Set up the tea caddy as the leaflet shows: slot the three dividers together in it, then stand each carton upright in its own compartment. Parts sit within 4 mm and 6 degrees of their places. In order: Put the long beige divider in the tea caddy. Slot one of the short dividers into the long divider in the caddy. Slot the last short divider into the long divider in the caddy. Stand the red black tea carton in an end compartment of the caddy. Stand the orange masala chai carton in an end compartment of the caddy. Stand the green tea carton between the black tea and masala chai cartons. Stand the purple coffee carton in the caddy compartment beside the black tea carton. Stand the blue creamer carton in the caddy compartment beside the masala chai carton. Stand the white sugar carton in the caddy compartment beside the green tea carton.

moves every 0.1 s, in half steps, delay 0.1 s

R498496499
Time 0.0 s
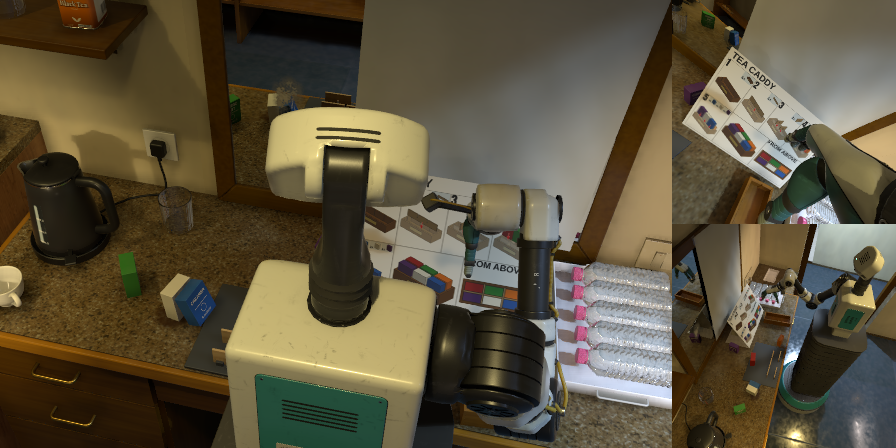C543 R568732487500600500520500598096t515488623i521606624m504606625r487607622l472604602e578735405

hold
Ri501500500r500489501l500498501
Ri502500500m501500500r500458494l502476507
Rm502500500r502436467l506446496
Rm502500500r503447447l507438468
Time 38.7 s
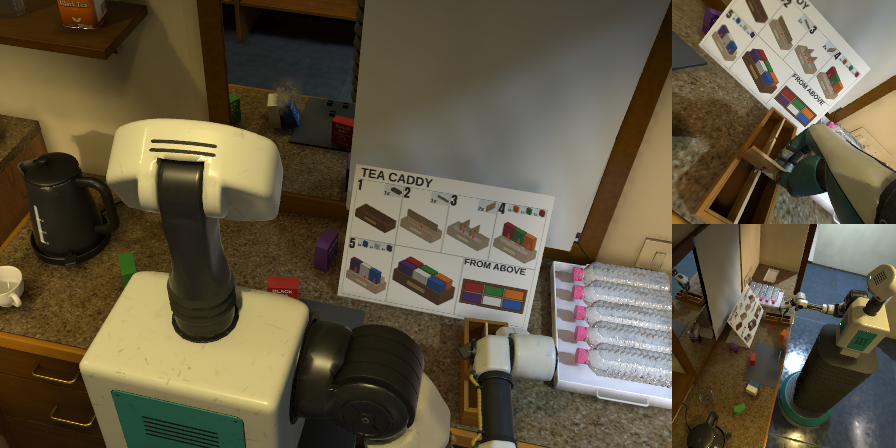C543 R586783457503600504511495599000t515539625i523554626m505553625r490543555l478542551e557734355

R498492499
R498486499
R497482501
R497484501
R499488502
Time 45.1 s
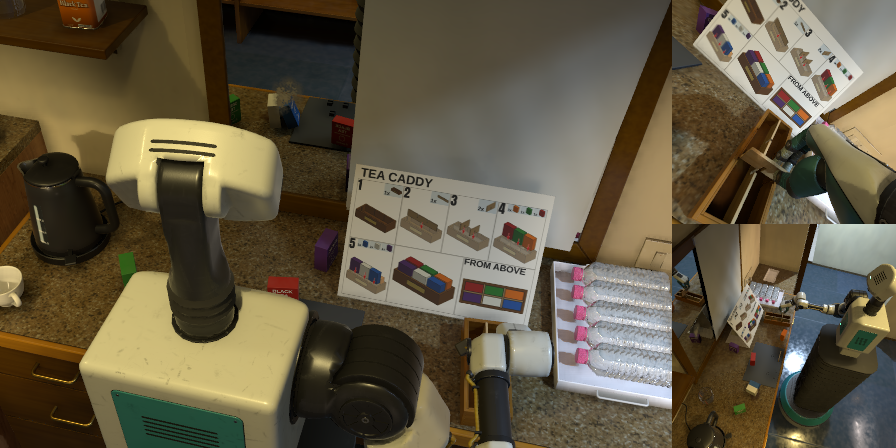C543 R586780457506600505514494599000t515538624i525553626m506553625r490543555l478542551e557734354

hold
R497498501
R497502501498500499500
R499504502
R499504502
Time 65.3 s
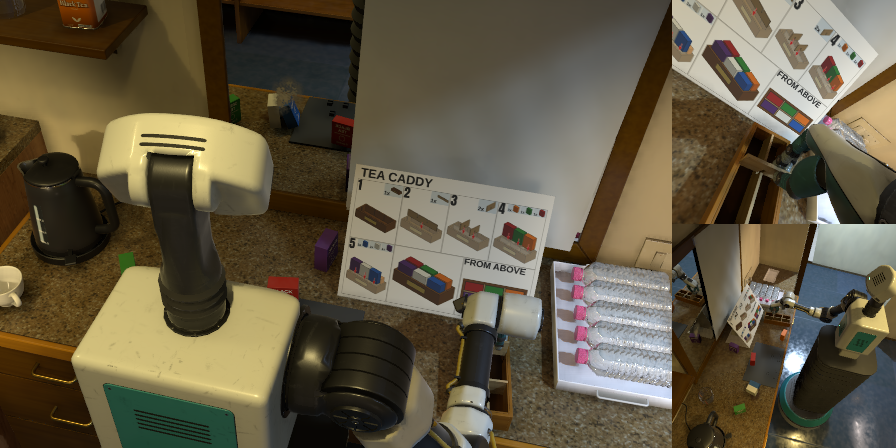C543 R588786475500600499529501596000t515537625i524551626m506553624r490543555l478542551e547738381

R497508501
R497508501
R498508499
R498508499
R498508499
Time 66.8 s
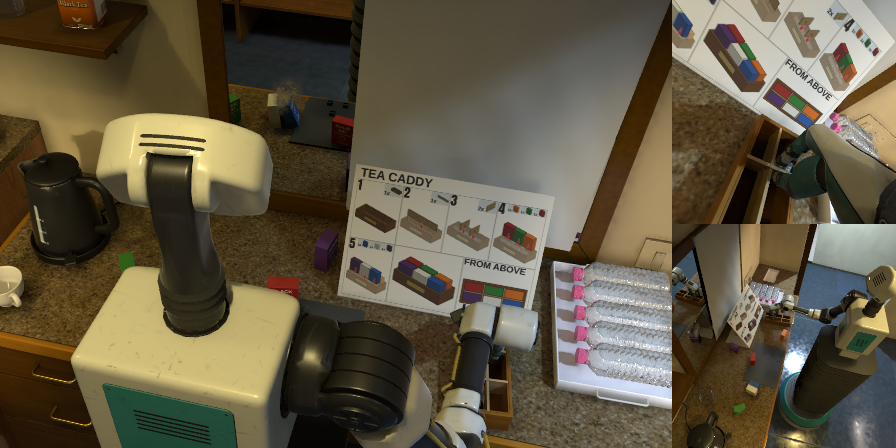C543 R588793475500600499529501596000t515537625i524550626m506553624r490543555l478542551e545739382

R498498499t504516495i500499500m499493497
Rt501505499m500498499
Rt500499500i500501500m500501500
R500494500t500497500i500503501m500503500
R498472499t500495500i500508502m500505500
R497448501t501500499i500507501m500502500r500499502l500499501
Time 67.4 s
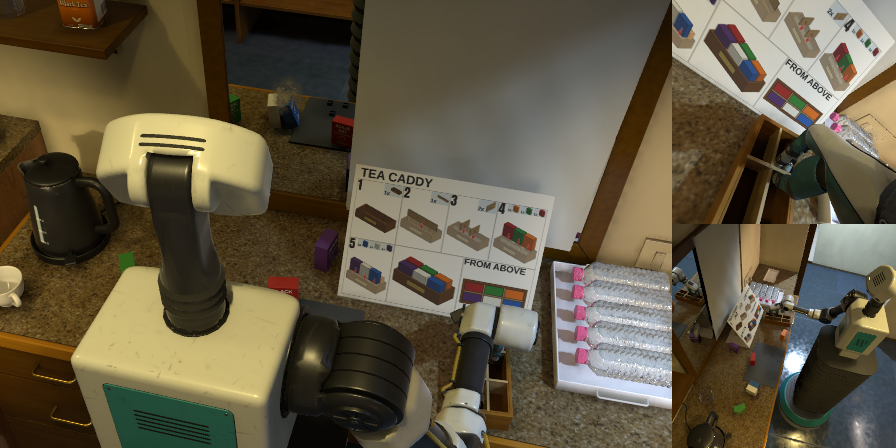C543 R588793475500600498529501596004t514534625i524552626m506555624r490543555l478542551e545739382

R487424506t501494500i499509500m500508501l500500502
R472416514500502500500t501498500i499506499m500504501r500498506l501498504
R444424530502506501500t500489500i500514499m500513501r500499504l501498506
R420450540502508501500t500498500i500505499m500504500r500497504l500498504
R410474545500508500500t500487500i500514499m500514500r500499505
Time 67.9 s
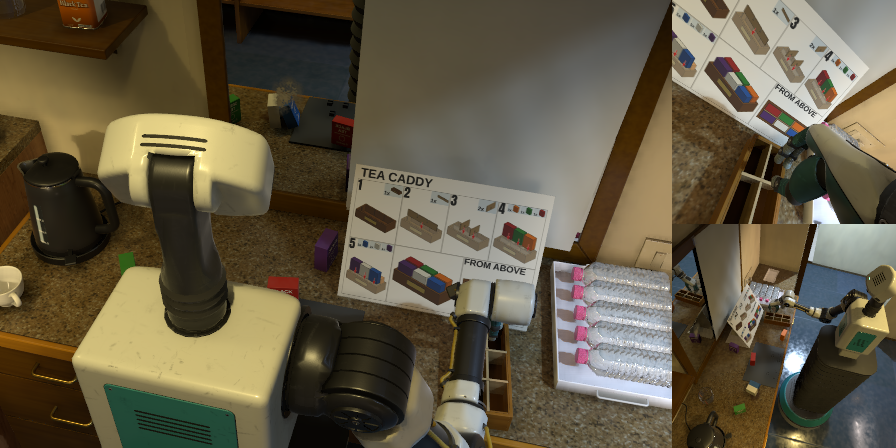C543 R581776479500600500531500595024t515527625i523566626m506566625r490541561l479540556e541740385

R413488545500508500500t500497500i500503500m500503500l500500502
R429496536500506500500t500488500i500512500m500512500
R448498526500506500500
R472498512r500500501l501500501
hold
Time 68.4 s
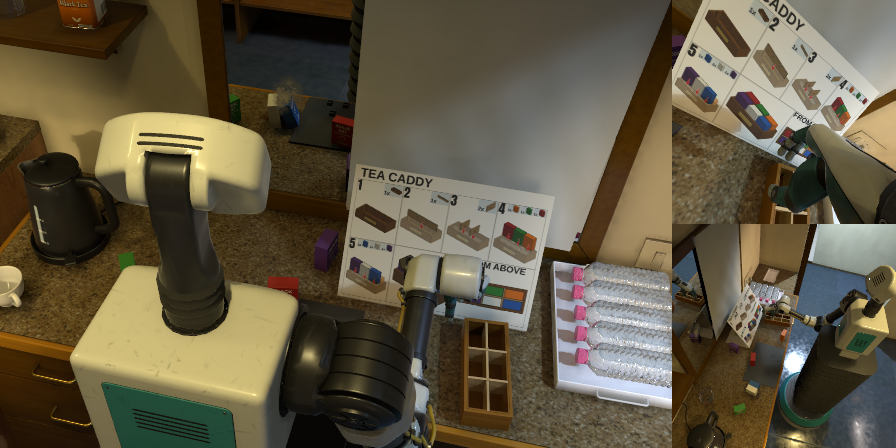C543 R563774488500600500537500593049t515515625i524579626m506579625r490540565l478540558e525742394

R498496499
Rl500499501
hold
B499503504
B498512515
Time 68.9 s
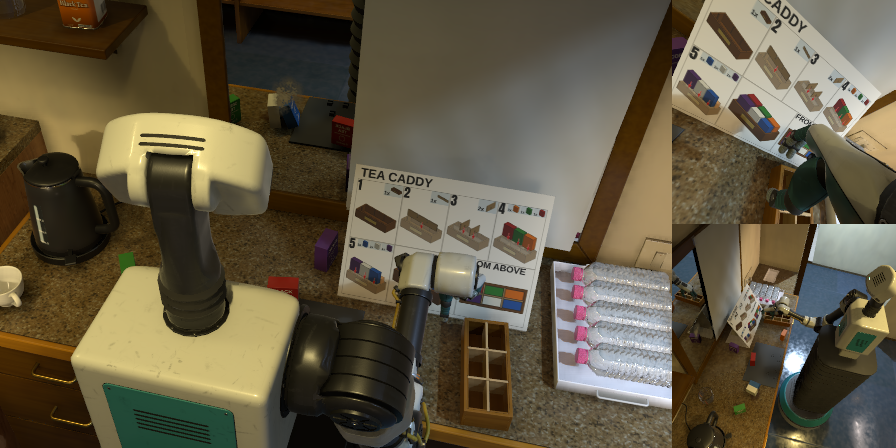C543 R563774489500600500537501593052t515513625i524580626m506580625r490540566l479539560e524742395

B496525532
B493537547
B490546558
B489552565
B489553567
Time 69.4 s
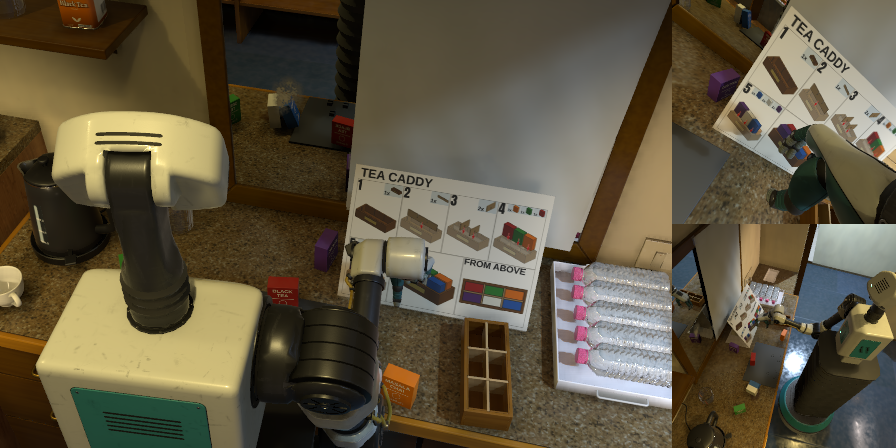C543 R527774502500600499523501597052t515513625i524580626m506580625r490540566l479539560e499742404

B489549563
B491543555
B493533542
B496519525
hold
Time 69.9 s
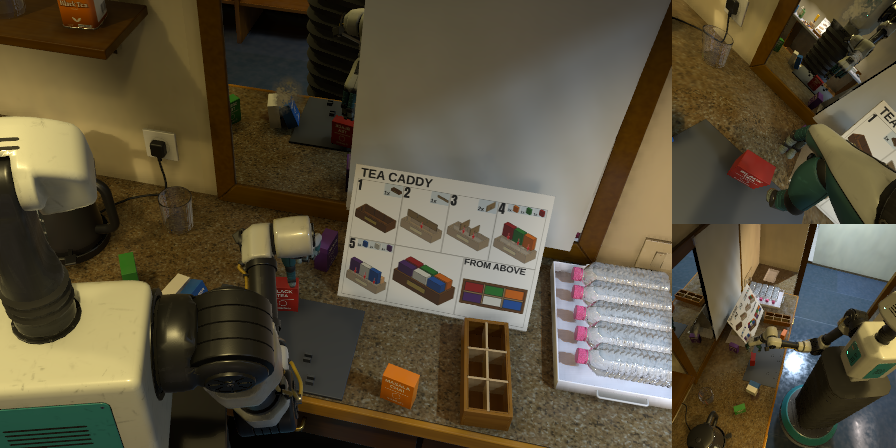C543 R479774510501600499504501600052t515513625i524580626m506580625r490540566l479539560e475742409

hold
hold
hold
hold
hold
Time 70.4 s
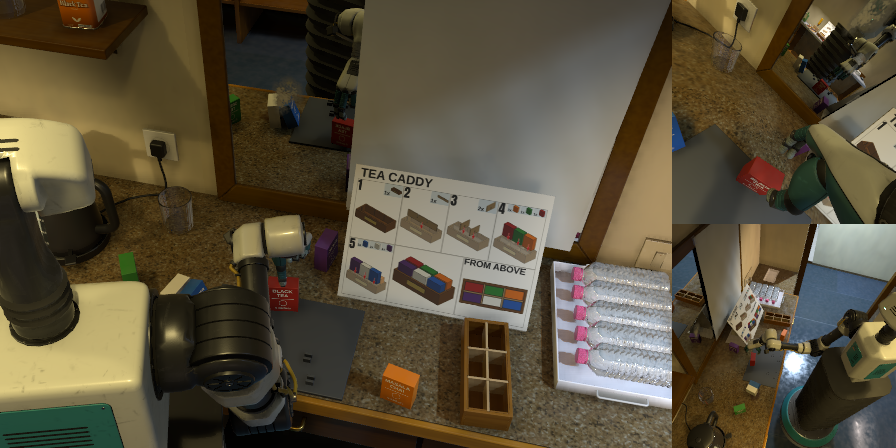C543 R479774511500600499503501600052t515513625i524580626m506580625r490540566l479539560e475742409

hold
hold
hold
R501516498
R500534500
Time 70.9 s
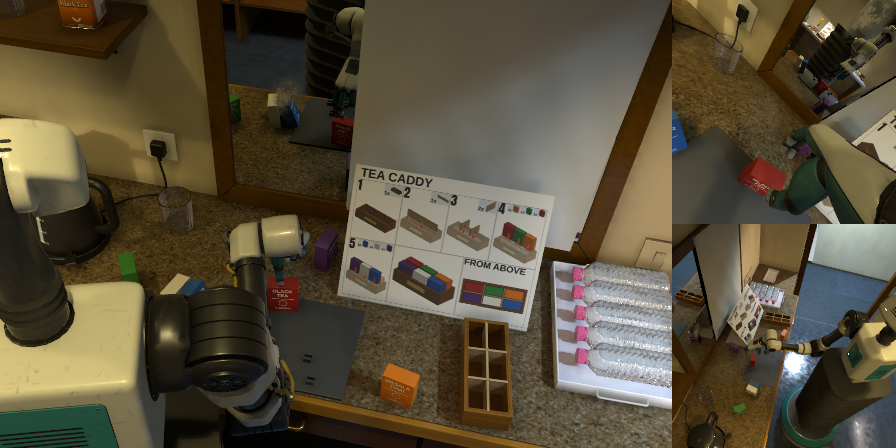C543 R478774511500600500503500600052t515513625i524580626m506580625r490540566l479539560e475742409

R498542499
R498538499
R499532497
R499528497t500506500i500494500m500494500
R499516497t500512500i500488500m500488500
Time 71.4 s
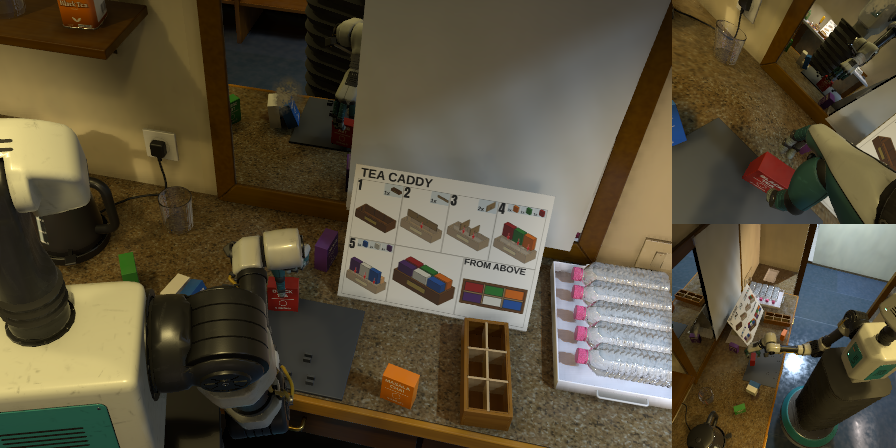C543 R478784511500600499503501600052t515513625i524580626m506580625r490540566l479539560e474743408

Rt500512500i500488500m500488500
R498498499t500510500i500493500m500495500
Rt500504500i500495500m500495500
Rt500503499i500496499m500498499
Rt501509497i499493498m500494498r500501498l500501498
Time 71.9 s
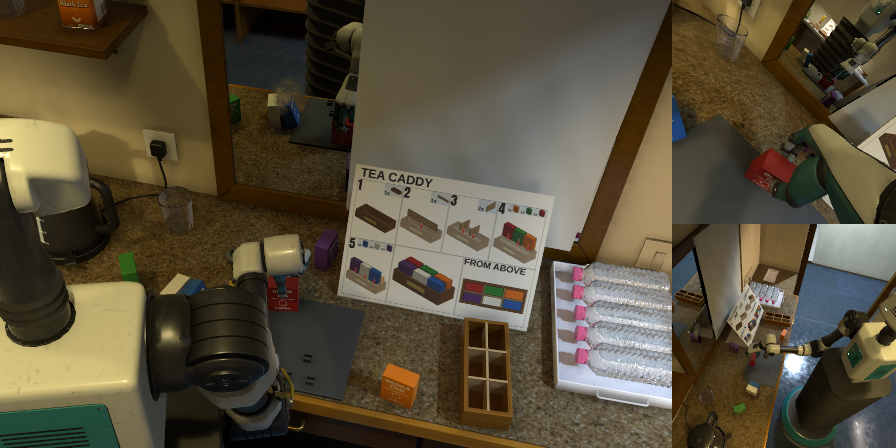C543 R479786511500600500503500600029t515524625i524569626m506569626r490540566l479539560e474743408

Rt502517495i499491497m500492497r500500497l501500497
R498494499t502518495
R498474499r500500497l501501497
R498448499t502518495i499490497m499491497r500500497l501500497
R499424497503498499500
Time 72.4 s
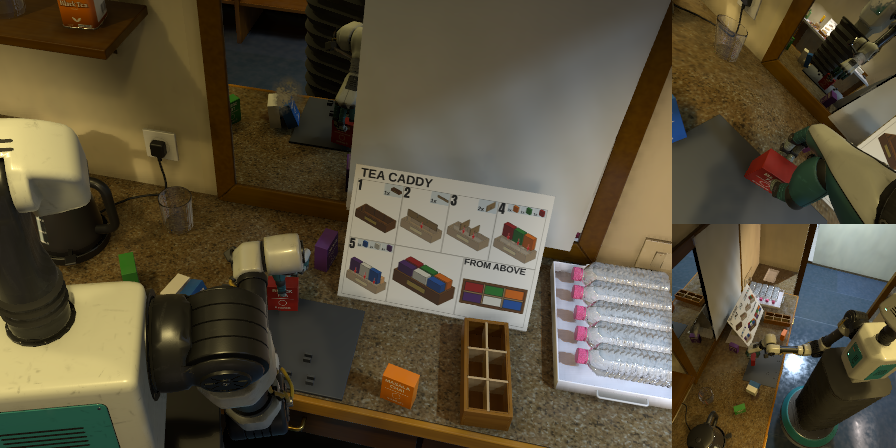C543 R478783511500600500503500600027t515526624i524567625m506567625r490540562l479540556e474743408

R504410493502494501500r500500497l500500498
R515406486500484500500
R528412479498474499500m500492497r500501497l500500498
R539440472498464499500
R543472469500460500500l500501498
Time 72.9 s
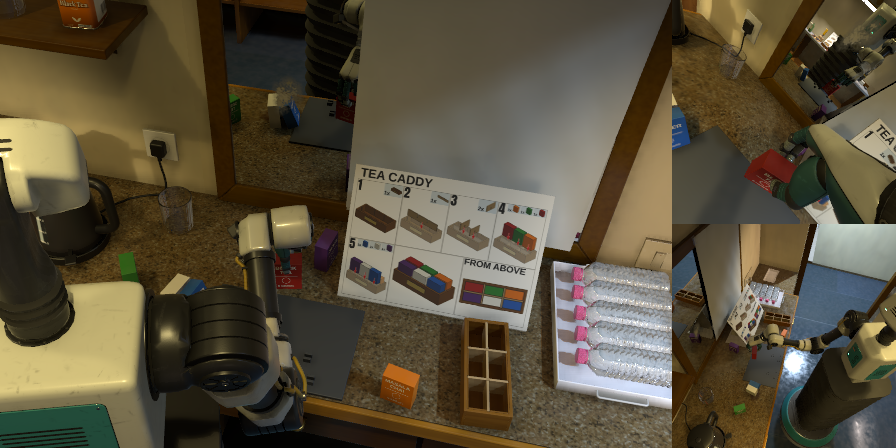C543 R482762508501600500490500599026t515525624i524567625m506567625r491540558l479540553e486741409

R545492466499458502500r499501498
R542496466499458502500
R542496466500458500500
R542496466500458500500r500502499l500501499
R544496467499458502500
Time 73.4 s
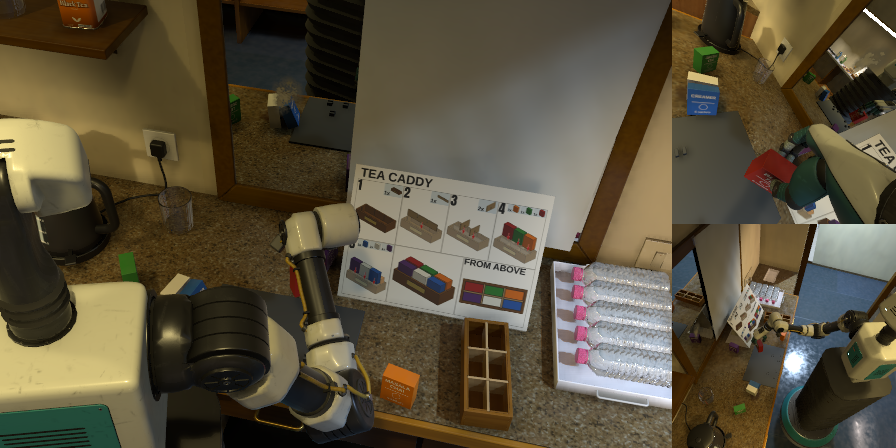C543 R494761500501600500455500589026t515525624i524567625m506567625r490541556l479541551e512733402

R544496467499458502500
R544498467499460502500
R544496467500460500500
R544496467500460500500
R543496469500458500500
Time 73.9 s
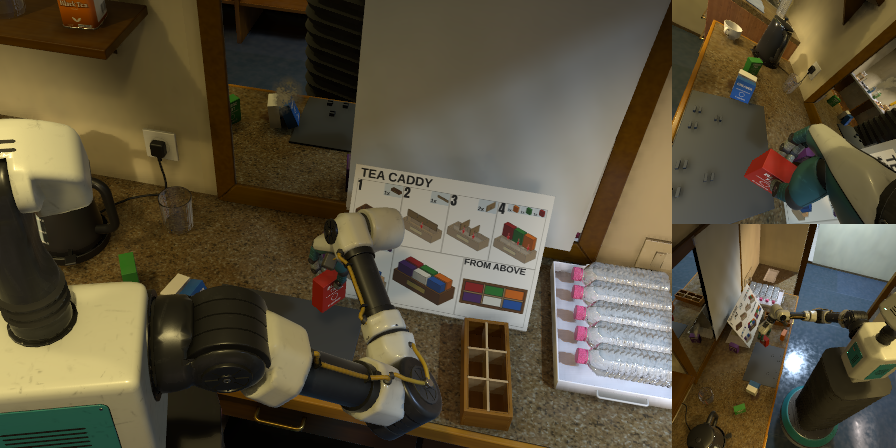C543 R505761492500600500426500567026t515525624i524567625m506567625r490543556l478542550e532718398

R543498469499460502500
R541498468499460502500
R542496466500458500500
R541496468500458500500
R543496469500458500500
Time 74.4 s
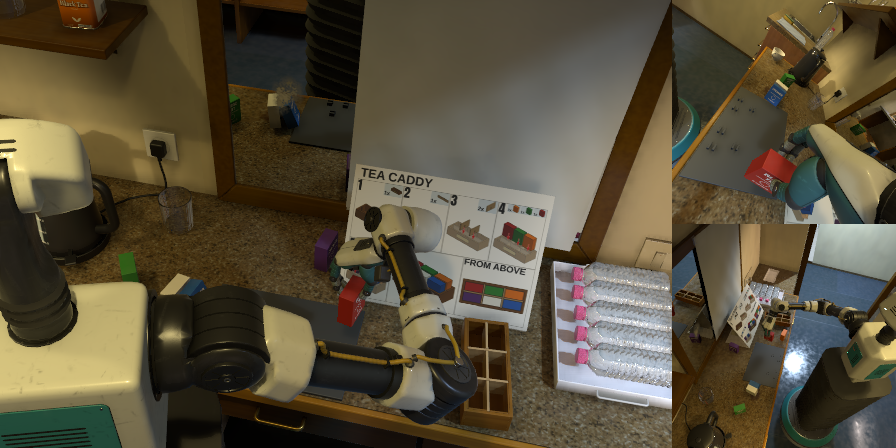C543 R517761484500600501407500536026t515525624i524567625m506567625r490543556l478542550e539708398

R541498468498460499500
R541496468498460499500
R537496471500464500500
R530496476500470500500
R522496482500478500500
